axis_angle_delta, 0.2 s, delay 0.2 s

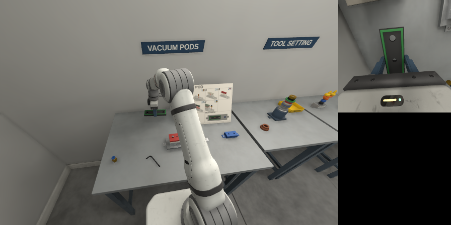R 669 143 108, 0 1 -100, -100 10 0, 54. Base. Camera 7 138 691, 74 -11 -67, -15 -99 0

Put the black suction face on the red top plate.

position: -10.6 -5.1 1.2; rotation: -0.01 0.26 0.97 2.4; gripper: 4.4
base: 0.0 0.0 0.0
